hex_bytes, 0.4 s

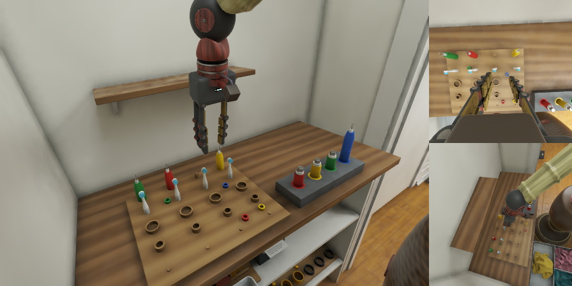R -25 248 483, -8 98 18, 87 -2 49, 43. Base. Camera 432, -3 47 88, 100 7 0

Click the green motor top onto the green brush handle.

9583868EF800800800AD0800800800
